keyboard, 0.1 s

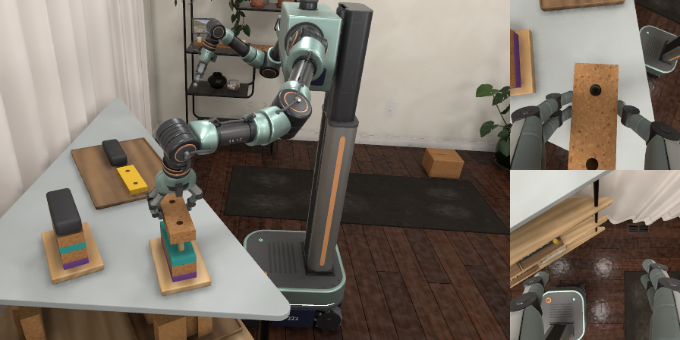R -227 577 1858, -34 94 0, -1 0 100, 126, tips 0 -75 146, 12 74 147, -12 74 147. L -164 588 854, -12 93 34, 94 0 35, 51, tips 0 34 145, 12 -34 146, -12 -34 146. Base. Camera 1546, 3 48 87, 100 -5 0

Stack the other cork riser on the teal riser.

L> f2 x15
